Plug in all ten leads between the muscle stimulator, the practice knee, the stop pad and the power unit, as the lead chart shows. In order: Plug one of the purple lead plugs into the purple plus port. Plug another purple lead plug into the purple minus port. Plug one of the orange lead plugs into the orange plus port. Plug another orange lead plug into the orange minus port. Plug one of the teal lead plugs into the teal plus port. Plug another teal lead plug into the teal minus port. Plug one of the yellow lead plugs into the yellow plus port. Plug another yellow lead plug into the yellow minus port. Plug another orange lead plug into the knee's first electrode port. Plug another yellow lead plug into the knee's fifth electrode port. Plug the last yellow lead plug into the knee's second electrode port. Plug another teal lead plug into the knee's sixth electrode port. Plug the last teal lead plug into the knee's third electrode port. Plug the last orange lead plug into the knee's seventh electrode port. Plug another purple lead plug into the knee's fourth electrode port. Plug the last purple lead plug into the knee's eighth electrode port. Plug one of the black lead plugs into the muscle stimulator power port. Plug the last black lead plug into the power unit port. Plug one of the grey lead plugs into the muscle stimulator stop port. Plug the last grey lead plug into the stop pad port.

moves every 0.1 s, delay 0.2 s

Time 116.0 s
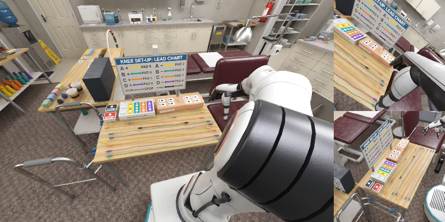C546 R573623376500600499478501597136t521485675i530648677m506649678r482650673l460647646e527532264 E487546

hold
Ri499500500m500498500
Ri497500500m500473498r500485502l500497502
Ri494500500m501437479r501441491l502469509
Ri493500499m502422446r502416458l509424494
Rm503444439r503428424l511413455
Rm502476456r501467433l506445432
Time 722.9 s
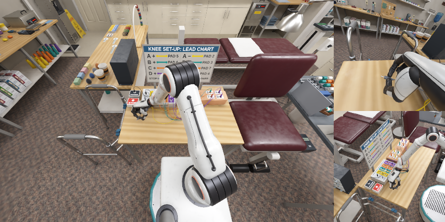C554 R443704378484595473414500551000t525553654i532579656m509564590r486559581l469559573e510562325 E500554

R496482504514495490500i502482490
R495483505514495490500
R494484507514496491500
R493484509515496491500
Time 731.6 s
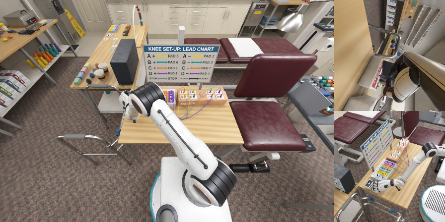C554 R424695428523539589404494527000t525551655i526583657m509561605r486557594l470556584e483581321 E500554

Rt500503500i500495500
R501499499t500504500i501495500
R501500498t500504500i501496500
R501502498t500500499i500499499
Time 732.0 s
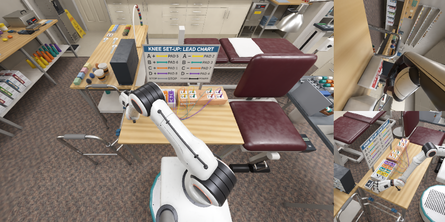C554 R424695428523539589404494527000t525554655i526578657m509561605r486557594l470556584e483581321 E500554

R501504498t500503497i500497497m500500499r500500498l501500499
R501506497t501503497m500500497r500500497l501500498
R502508496t502504498i501495498m500500496
R504510495t502505499r500501497l500500498
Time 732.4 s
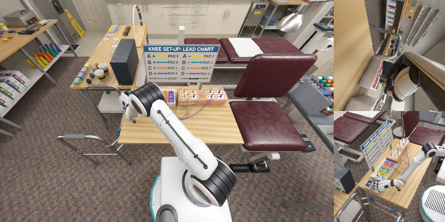C554 R424695427523538589404494527000t523555654i526576656m509562605r486557593l470556584e482581321 E500554

R505511495t502505498i501494498m500500497r500501497l500501498
R504511497
R503509500t501506497i501493497m500500498r500500498l500501498
R503508499
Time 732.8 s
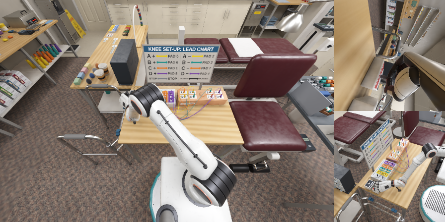C554 R424697427522538590404494527000t524556654i526576657m509562601r486558589l470556581e482582321 E500554

Rt502507497i502492496m500500498r500501498
R503508497
Rt502508496i502491495m500500498r499501498l501500499
hold
Rt502510496i502490495m500500498l500500498
hold
Rt502511495i502489494r500500499
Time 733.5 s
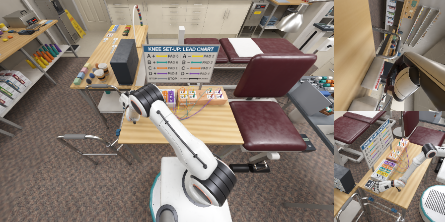C554 R424697427522538590404493527000t524556655i527576657m509562597r486559586l469557578e482583321 E500554

hold
Rt502512494i502487493m500501498r500501498
R503508498t502509495i502490494m500501499r500501499
R503504500t500503498i500496498m499500500r499500500
R502500500t499500500i499500500m500499501r500499501
R500495493t500498500i500502500
R498487483t500498500i500503500
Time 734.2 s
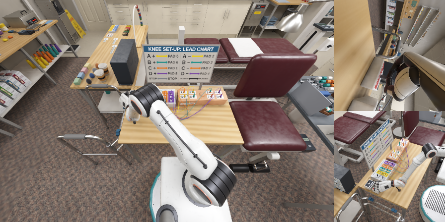C554 R424697427522539590404494527000t524556655i527576657m509563595r486559585l469557577e482582321 E500554

R498476477500503501500t500495500i499505500m500500502r500500502l500500502
R500467475499507501500t500491500i498509500m500500506r500500503l501498503
R503468479497511501500t500486502i498513500m500500507l501498504
R506473482496515502500t500483501i498516499m500500506r500500503l501498504
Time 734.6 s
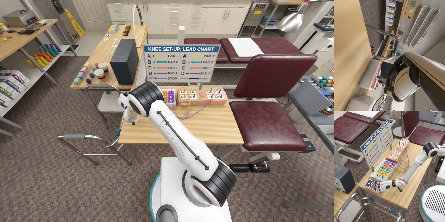C554 R424692421523539589404493528000t524554655i526579657m509562596r486558586l469557577e482577317 E500554

R510477483496517502500t498482505i497517504r500500503l501500502
R513479481496517502500t497488505i498513506m499500502r500500503l501500502
R516483479496517502500i498507505m499500502r500500503l501501502
R519486478496518502500t498498502
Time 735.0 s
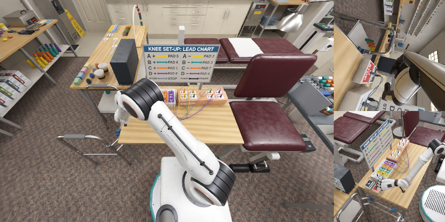C554 R427680413538545581412492546023t523535657i524597657m509562604r486558590l470555582e482566308 E500554

R521490478496518502500r500499502
R521493478496518502500l500500501
R522495479496517502500t502500500
R522496479497516502500
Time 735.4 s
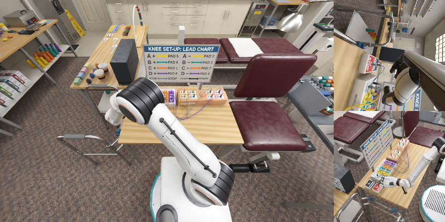C554 R436675403555551566426492567033t520529661i522604662m508562605r486558593l470556584e483561301 E500554

R519498482498511501500
R515499485498506499500
R509499491499503499500
hold
